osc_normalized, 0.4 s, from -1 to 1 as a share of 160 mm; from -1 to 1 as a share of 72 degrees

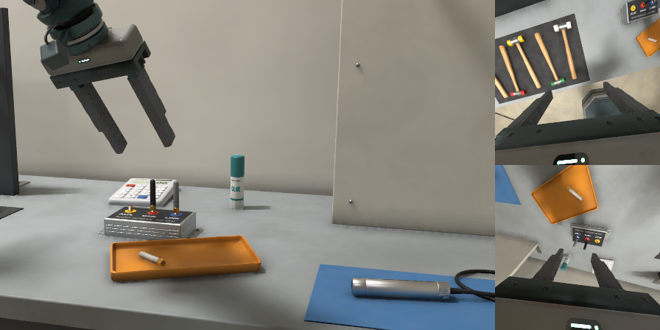R 864 -45 152, 54 -17 -83, 0 98 -19, 70. L 674 261 244, 0 0 -100, 0 -100 0, 128. Camera 131 -462 280, 93 32 -19, 33 -94 2

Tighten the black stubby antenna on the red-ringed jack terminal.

done
